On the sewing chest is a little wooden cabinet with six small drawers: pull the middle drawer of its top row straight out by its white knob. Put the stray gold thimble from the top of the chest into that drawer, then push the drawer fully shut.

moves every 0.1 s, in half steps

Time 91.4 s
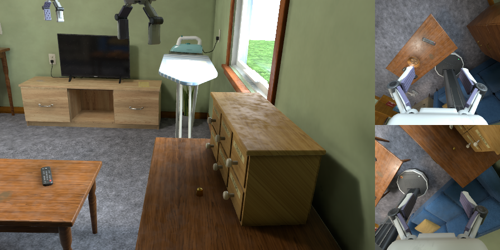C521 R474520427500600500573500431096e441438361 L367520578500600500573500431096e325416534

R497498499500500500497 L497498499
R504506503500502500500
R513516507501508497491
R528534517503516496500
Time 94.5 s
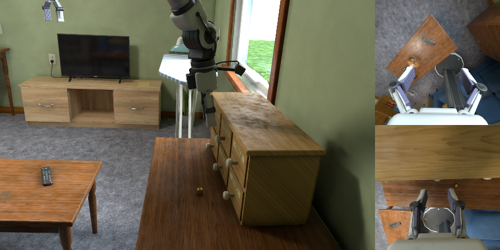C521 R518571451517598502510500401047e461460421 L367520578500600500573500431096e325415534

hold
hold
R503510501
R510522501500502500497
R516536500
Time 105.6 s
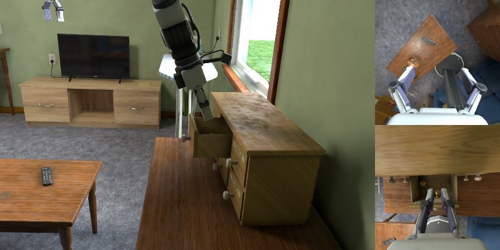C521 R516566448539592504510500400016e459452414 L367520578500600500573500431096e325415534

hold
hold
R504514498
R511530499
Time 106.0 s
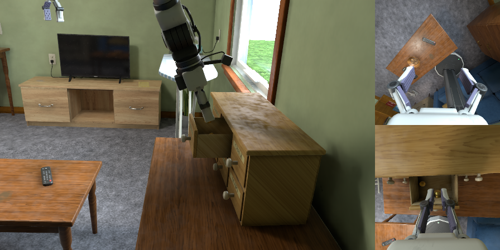C521 R517568448539592503510500400016e460453415 L367520578500600500573500431096e325415534

R519550501
R524562503
R524562503
R520554503
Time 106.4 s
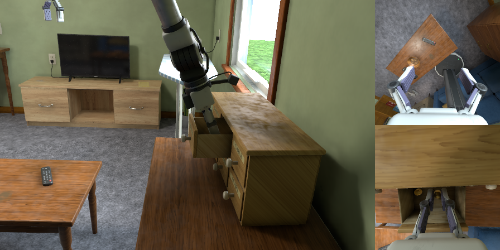C521 R522581448538592503509500400016e462464422 L367520578500600500573500431096e325415534

R513538502
R507524501
R502510499
R497502499502500499517
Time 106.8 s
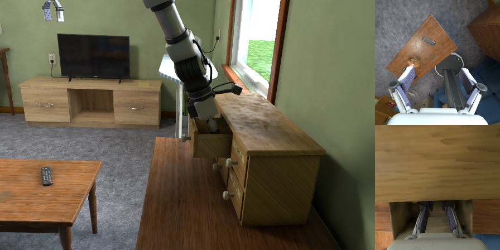C521 R524586449539592504510500400016e463471425 L367520578500600500573500431096e325415534

hold
R495498498
hold
hold
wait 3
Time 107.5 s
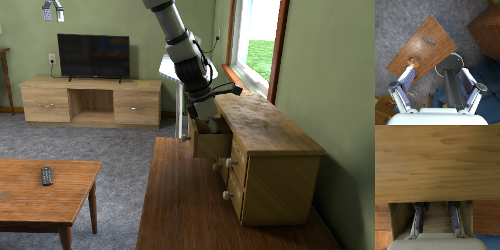C521 R524586449539592504510500400033e463471425 L367520578500600500573500431096e325415534

R492496498
hold
R493498499
hold
hold
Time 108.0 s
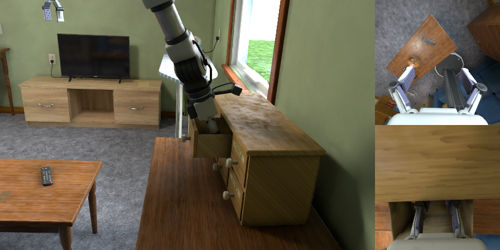C521 R524586449539592504510500400033e463471425 L367520578500600500573500431096e325415534

hold
R487480498
R477458496499500498495
R466432496498500501500
R456414495498500505486
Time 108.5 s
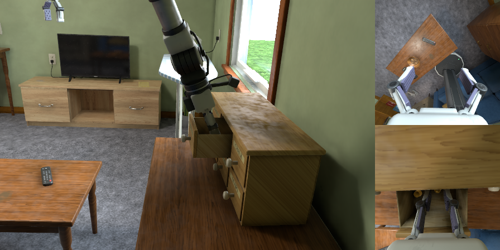C521 R521579448539592504510500400028e462464421 L367520578500600500573500431096e325415534

R445408496499500510500
R435418494500500512491
R416444496498500513500
R400472496496500514491
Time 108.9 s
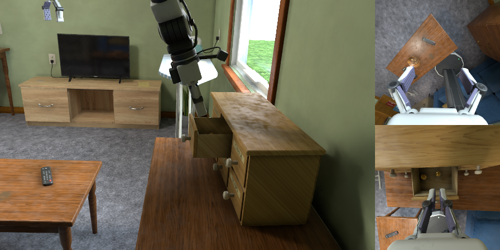C521 R509563448533594504510500401009e458448412 L367520578500600500573500431096e325415534

R401502498496502514500
R415530499499502514500
R443564500499500514500
R468586499499500514500
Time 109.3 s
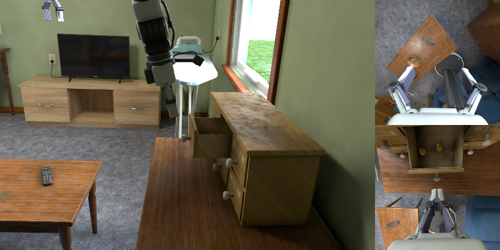C521 R493569448524597502510500400000e457448414 L367520578500600500573500431096e325416534

R487584498500500512500
R499568498500500509500
R513540499
R529516502
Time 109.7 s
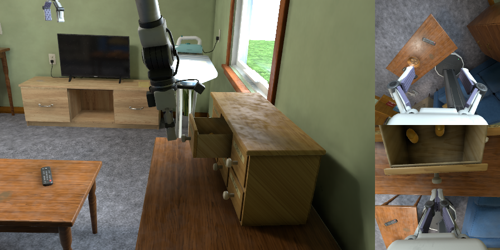C521 R492583448517598501509500400000e460459422 L368520578500600500573500431096e325415534

R543500504
R555498504
R565498506
R568498508
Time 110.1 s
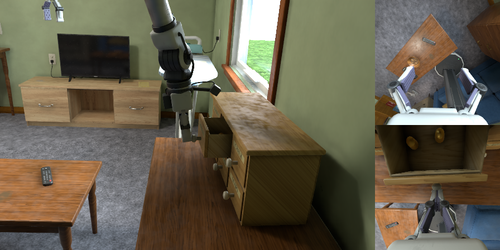C521 R505584449517599502509500400000e461463423 L367520578500600500573500431096e325415534

R564496508
R554496507
R539496504
R524496503
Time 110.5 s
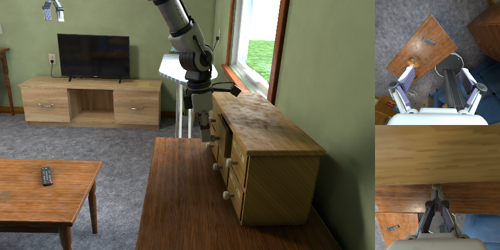C521 R517584450517599502509500400000e462470426 L367520578500600500573500431096e325415534

R512496500
R505496502
R503498501
R502498499
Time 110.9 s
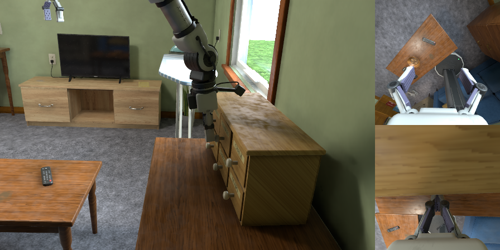C521 R519584451517598502510500400000e462471427 L367520578500600500573500431096e325415534

hold
hold
R497496499
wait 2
R481494499
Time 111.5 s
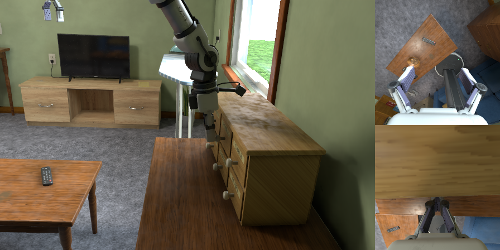C521 R519584451517598502509500400000e462471427 L367520578500600500573500431096e325415534

R464488497500500500532
R446470493
R436450492500500500540
R437434494500500500540
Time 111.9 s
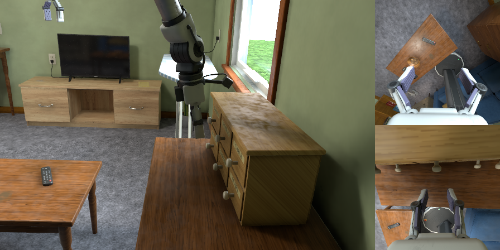C521 R510579450518598502510500400044e461462422 L367520578500600500573500431096e325415534

R445432491498500501540
R459446493498500501540
R472466495
R486482499
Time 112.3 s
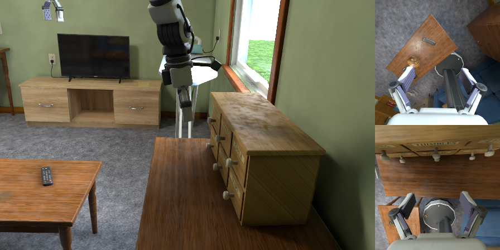C521 R502568449518598502510500400096e459451416 L367520578500600500573500431096e325415534

hold
R495496498
hold
hold
